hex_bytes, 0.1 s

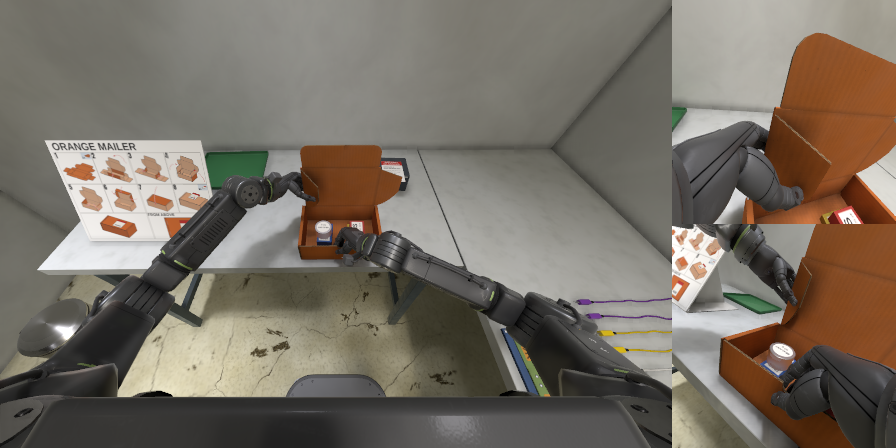R 6 544 339, -42 91 3, -22 -14 96, 0, tips 14 34 104, 18 44 106, 2 41 104, -11 38 102, -23 40 92. L -66 451 475, 81 59 0, 0 0 -100, 33, tips 11 -14 104, 17 -60 105, 3 -60 105, -11 -60 102, -23 -71 92. Base. Head 0 52. Camera 1449, 0 78 62, 100 0 0

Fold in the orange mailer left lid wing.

7FC8007FF800800800FFF8008008008008008008008008008008008008008008008067FE8038008008009F2800800800800811800800811800800813800800800800800800800800800
